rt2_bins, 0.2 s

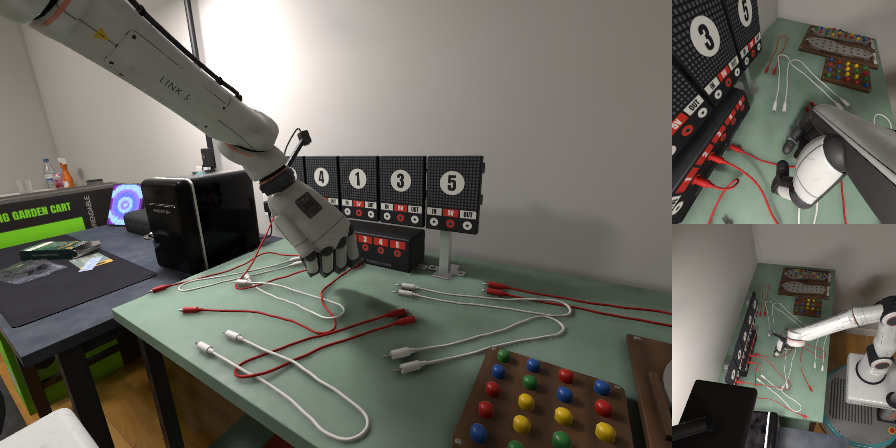R 602 6 839, 41 30 -86, -1 -95 -33, 4, tips 24 49 154, 25 86 157, 9 61 105, -14 57 94, -31 56 84. Base. Camera 118 -384 1097, 77 58 -28, 59 -81 -6

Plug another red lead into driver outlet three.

0 130 130 127 128 128 128 249 128 128 128 128 128 128 128 128 128 128 128 128 128 128 128 120 129 129
